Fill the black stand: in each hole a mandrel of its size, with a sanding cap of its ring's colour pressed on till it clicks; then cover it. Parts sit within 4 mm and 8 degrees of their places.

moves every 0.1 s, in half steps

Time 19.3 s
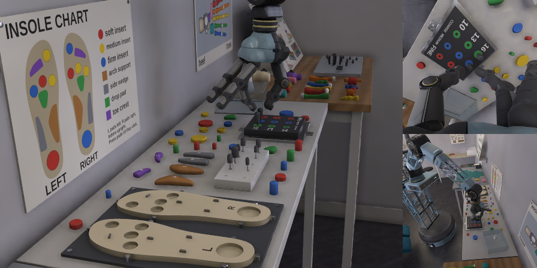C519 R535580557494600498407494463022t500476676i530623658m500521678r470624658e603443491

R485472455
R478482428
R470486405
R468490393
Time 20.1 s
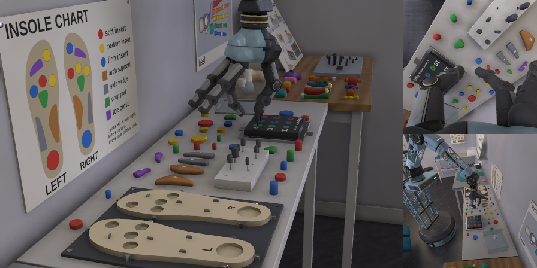C519 R525575522494600499407494463022t500476676i530624657m500521678r470625657e596426474

R468500393
R468504393
R469506399
R472510409
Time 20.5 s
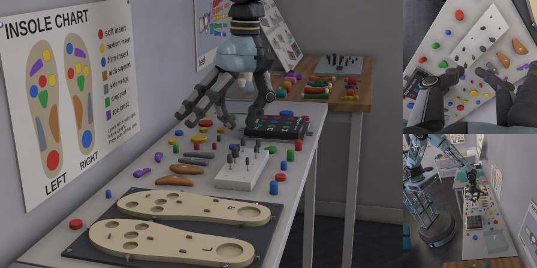C519 R518576501494600498407494463022t500476676i530624657m500521678r470625657e590422464

R479512433
R487516453
R494514478
hold
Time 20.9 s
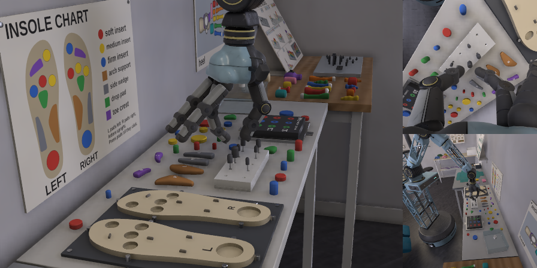C519 R515579490494600498407494463022t500476676i530624657m500522678r470625657e586421460

hold
hold
R500500500
R500504500
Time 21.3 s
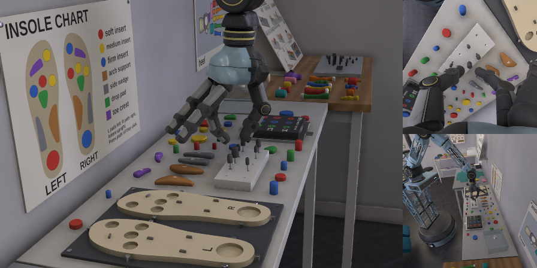C519 R515579490494600498407494463022t500476676i530624657m500522678r470625657e586421460

R500516500
R500526500t500503500m500498500
R500532500t500505500m500495500
R500528500t500505500
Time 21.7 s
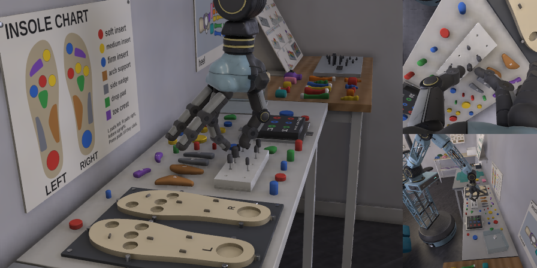C519 R515583490494600498407494463018t500478676i530624657m500520678r470625657e584424462

R502522501t500505500m500495500
R500512500t500505500m500495500
Rt500505500m500495500
R500500500t500502499i500499501m500497499r500499501
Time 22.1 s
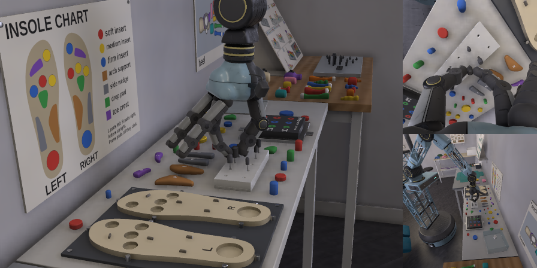C519 R515586490494600498407494463010t500483676i530624657m500516679r470625657e583426462

Rt500503498i500493506m500494497r500495504
Rr500493506
Rt500505498i500492506m500492497r500493506
R500484500i500492506r500492506
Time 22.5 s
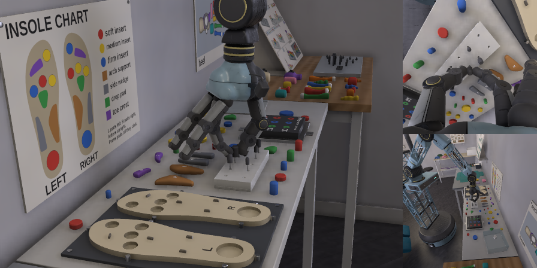C519 R515586490494600498407494463009t500483676i530618663m500515678r470619662e583426462

R502464501i500492506
R506438516i500492505m500493498r500496503
R512422535r500495503
R519424563t500505499i500496502
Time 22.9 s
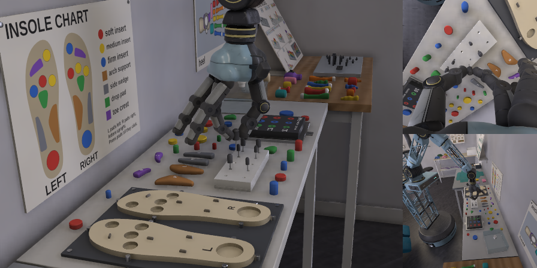C519 R516575493494600498407494463009t500483676i530608669m500515678r470612667e588420461

R525438585
R529456600i500498501r500496502
R531466604
R533476605
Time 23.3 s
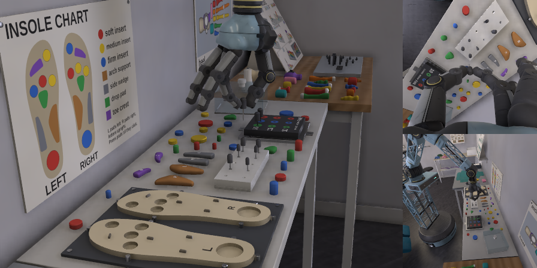C519 R522565512494600498407494463009t500483676i530606670m500516678r470606670e597419466

R533482608
R535492609
R535498609
R533504608
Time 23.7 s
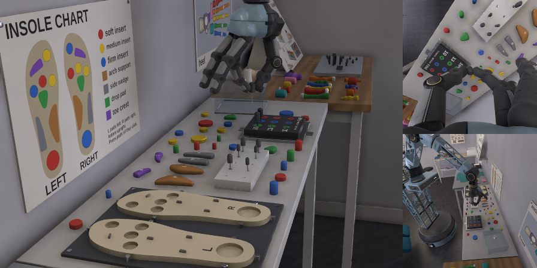C519 R529562534494600498407494463009t500483676i530605671m500516678r470605671e603424476

R533510608
R532522607
R533532602
R527548589
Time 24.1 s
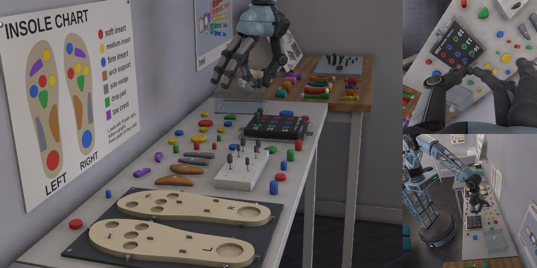C519 R535566555494600497407494463009t500483676i530605671m500516678r470605671e605435486

R521558570
R512556541
R506546519
R503526507
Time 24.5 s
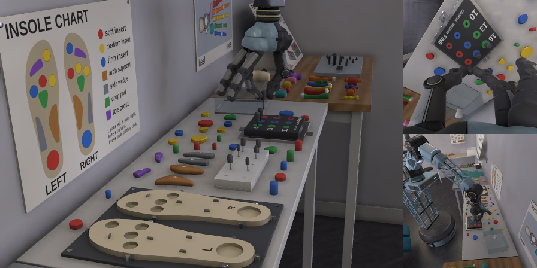C519 R538577565494600497407494463009t500483676i530605671m500516678r470605671e605445493

hold
hold
hold
hold
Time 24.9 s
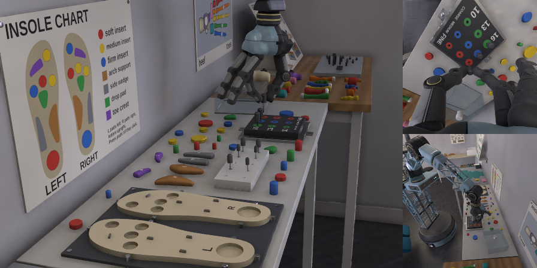C519 R539578566494600498407494463009t500483676i530605671m500516678r470605671e605446494

R501508498
R501514498
R501520498
R500518500
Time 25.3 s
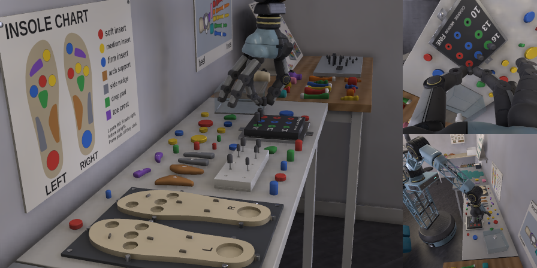C519 R539581565494600498407494463009t500483676i530605671m500516678r470605671e605447494

R499518502
R499518502t500503499m500494498
R500518500t500501499m500498499
R500514500t500499500m500501500
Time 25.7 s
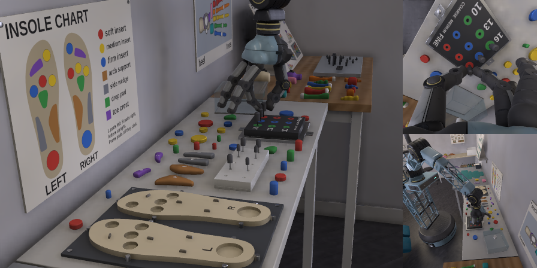C519 R539585566494600498407494463010t500483676i530605671m500516678r470605671e604450495

R500508500
Rt500499500m500501500
Rt500499500m500501500
Rt500496500m500503500
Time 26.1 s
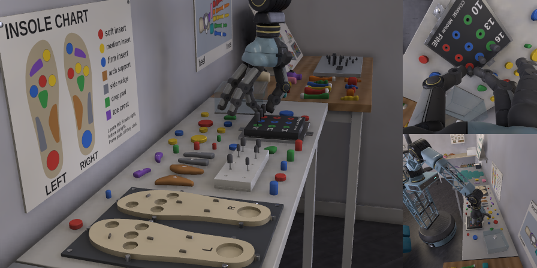C519 R539586566494600498407494463013t500481676i530605671m500518679r470605671e604450496

Rt500494500i500506496m500505500r500506496
Rt500495500i500512493m500504500r500512492
Ri500515490r500513491
Ri500511492r500511492
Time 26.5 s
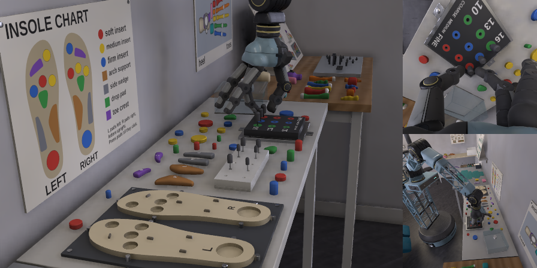C519 R539586566494600498407494463022t500476676i530618663m500522679r470616664e604450496

R500498500i500506495m500500499r500508494
R500484500i500505496r500506496
R498464499
R497456490i500502498r500501499
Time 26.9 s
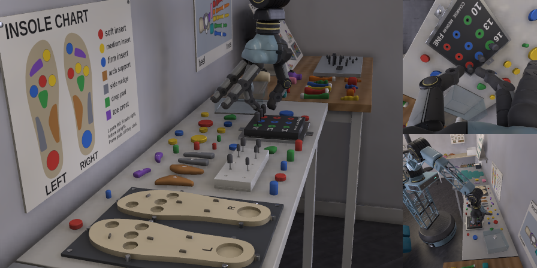C519 R538582566494600498407494463022t500476676i530623659m500522678r470624657e604448495

R493462475t500501499i500502498
R483474448498496499500t500503499m500498500r500501499
R474484420498494499500t500501500m500500501r500502498
R466490399500494500500t500501500m500499500
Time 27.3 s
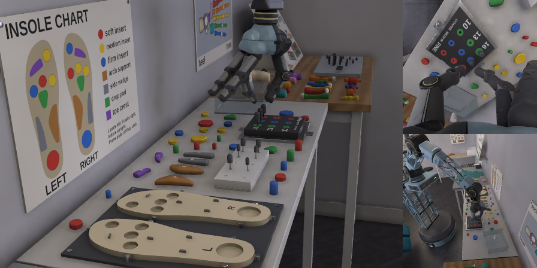C519 R536577556494600498408494461020t500477676i530622660m500521678r470622659e604441490

R465492388500494500500i500504497r500503497
R466494387500492500500
R464496385498492499500i500502498
R463498387498494499500r500504496
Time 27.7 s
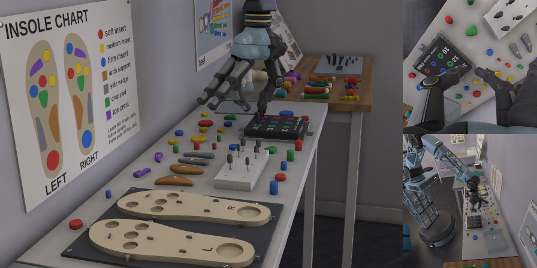C519 R528576534495600498410494457020t500478676i530625657m500521678r470622659e599431480

R465498388498494499500
R466500387500492500500
R466502387499492502500
R463504387497494500500
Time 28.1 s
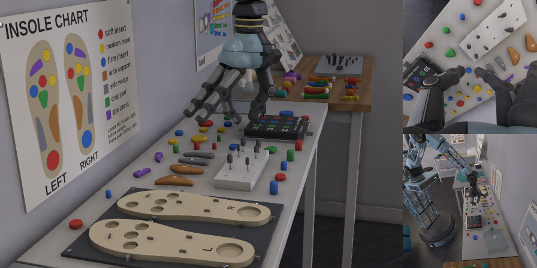C519 R522576514495600498412494453020t500478676i530625657m500521678r470622659e594425470

R463506390498494499500
R467508395500494500500
R471512403500494500500
R478514428
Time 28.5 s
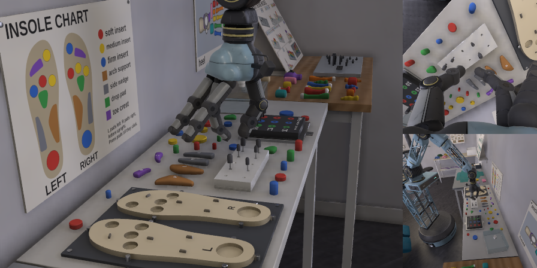C519 R514578489495600498414494449020t500478676i530625657m500521678r470622659e587421461

R485516449498496499500
R491512474
R497506490
hold
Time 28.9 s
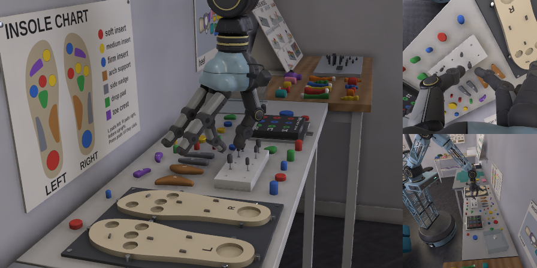C519 R512580483495600497415495448020t500478676i530625657m500521678r470622659e583422459

hold
hold
R500510500
R500522500t500502500m500499500r500503498
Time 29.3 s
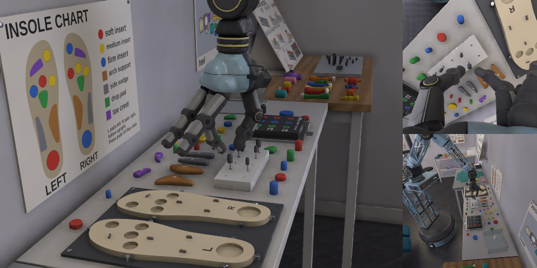C519 R512581483495600497415494448020t500478676i530625657m500521678r470622659e583422459

R501532498t500505500m500496500
R501532498
R500522500t500505500m500496500
R499512502t500505500m500496500
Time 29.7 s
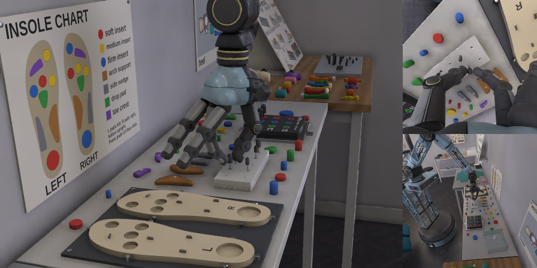C519 R512587482495600497415494448010t500483676i530625657m500516678r470624657e581426461

R500506500t500505500m500496500
Rt500502500m500499500
Rt500502499i500498502m500496498r500498502
Ri500493506m500495498r500493506
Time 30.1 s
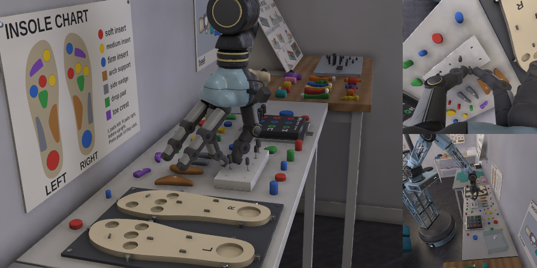C519 R512587482495600497415494448007t500485676i530624658m500515678r470624658e580426461

Rt500503499i500493506m500494498r500493506
R502488501i500494505r500492506
R502468501i500494504r500493505
R505450513499498502500i500495504r500493505
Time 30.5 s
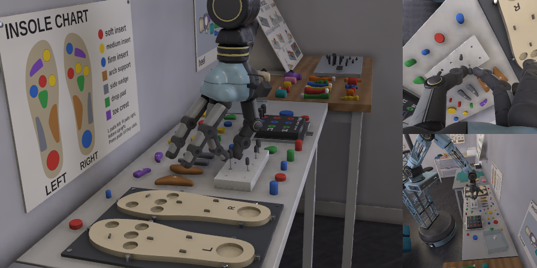C519 R512583483495600497415494448007t500485676i530615665m500515678r470614665e582425460

R514442535499496502500i500495503r500494504
R526448563500492500500i500495503
R539460587500488500500
R545474601500486500500
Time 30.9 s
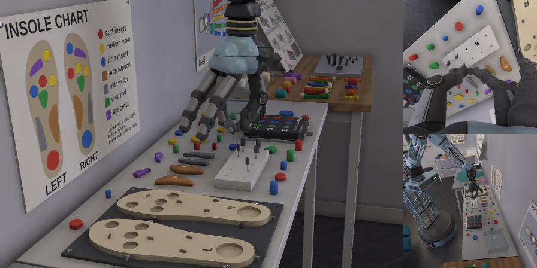C519 R518574496495600497419494442007t500485676i530610668m500515678r470609668e591420464

R549484609500484500500
R548490611500484500500
R547494610500486500500
R549498609500486500500
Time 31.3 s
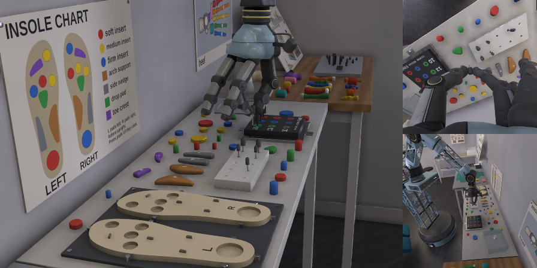C519 R528572518495600496425494434007t500485676i530610668m500515678r470609668e601424475

R549502609500486500500
R548506608500484500500
R548512608500484500500
R546518604500486500500
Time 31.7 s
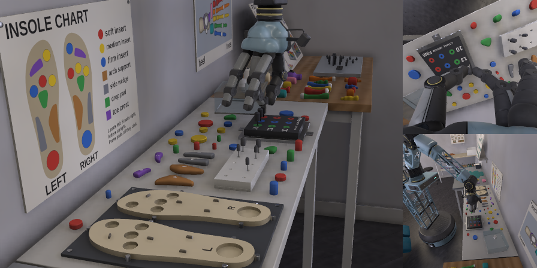C519 R538573540496600495433493426007t500485676i530610668m500515678r470609668e609431485

R543522595502488501500
R533528573503490500500
R521532547503494500500
R508526523
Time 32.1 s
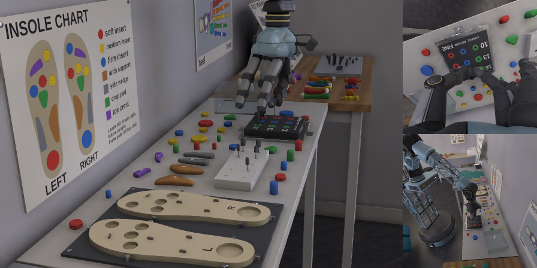C519 R544579554496600495438494422007t500485676i530610668m500515678r470609668e613440493

R503512510
hold
R501500498500500500500
hold
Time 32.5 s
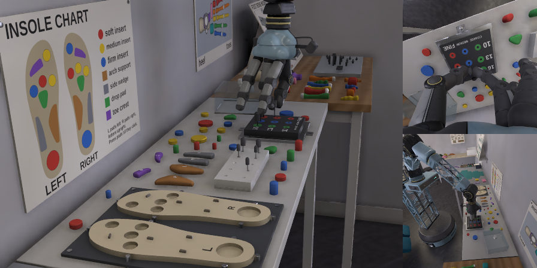C519 R544580554496600495438494422007t500485676i530610668m500515678r470609668e613442494

hold
R500506500
R503512500
R503518500
